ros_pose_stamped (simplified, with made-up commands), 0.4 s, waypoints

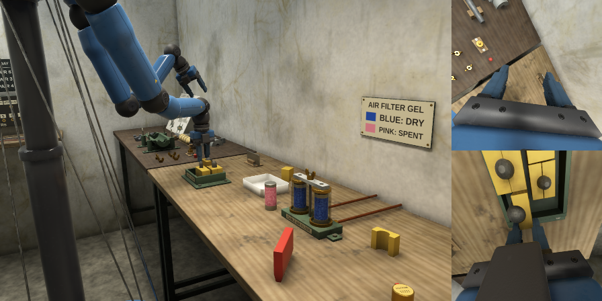R 472 129 74, 0 0 -100, -100 0 0, 23. L 549 361 342, 55 17 -82, 69 -65 33, 66. Base. Camera -24 -1248 451, 39 89 -23, 91 -41 -5
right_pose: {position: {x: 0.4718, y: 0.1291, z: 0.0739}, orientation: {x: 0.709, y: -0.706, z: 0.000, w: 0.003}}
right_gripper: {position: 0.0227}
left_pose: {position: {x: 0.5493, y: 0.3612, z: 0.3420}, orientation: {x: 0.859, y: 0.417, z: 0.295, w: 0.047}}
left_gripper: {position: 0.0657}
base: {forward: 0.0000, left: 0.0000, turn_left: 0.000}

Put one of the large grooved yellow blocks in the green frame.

right_pose: {position: {x: 0.4719, y: 0.1291, z: 0.0541}, orientation: {x: 0.709, y: -0.705, z: 0.000, w: 0.002}}
right_gripper: {position: 0.0000}
left_pose: {position: {x: 0.5495, y: 0.3613, z: 0.3419}, orientation: {x: 0.859, y: 0.417, z: 0.295, w: 0.047}}
base: {forward: 0.0001, left: 0.0002, turn_left: 0.000}
